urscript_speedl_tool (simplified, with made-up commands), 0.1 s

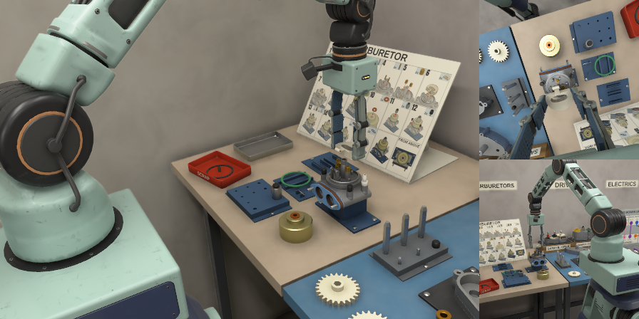R 183 437 883, -1 100 -1, -46 0 89, 56. Base. Camera 610, -4 46 89, 100 9 0

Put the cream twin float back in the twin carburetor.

speedl(in_tool([0.017, -0.002, 0.011, 0.00, 0.00, 0.00]), a=5)
rq_move(162)
set_base([0.000, 0.000, 0.00])
